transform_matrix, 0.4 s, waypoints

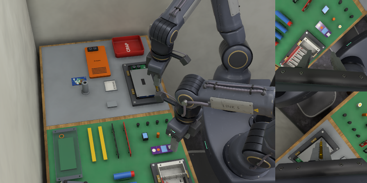R 353 -97 90, 0 0 -100, 44 90 0, 7. L 311 178 121, 0 0 -100, -68 -73 0, 54. Base. Camera 512 827 1069, -7 -67 -74, -100 5 4
right matrix: -0.898 0.439 0.001 0.353 0.439 0.898 -0.002 -0.097 -0.001 -0.001 -1.000 0.090; gripper: 0.007
left matrix: 0.733 -0.680 -0.002 0.311 -0.680 -0.733 0.000 0.178 -0.002 0.001 -1.000 0.121; gripper: 0.054
base: 0.000 0.000 0.000

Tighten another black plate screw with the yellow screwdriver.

right matrix: -0.113 0.994 -0.001 0.354 0.994 0.113 -0.001 -0.096 0.000 -0.001 -1.000 0.086; gripper: 0.004
left matrix: 0.733 -0.680 -0.002 0.311 -0.680 -0.733 0.000 0.178 -0.002 0.002 -1.000 0.121
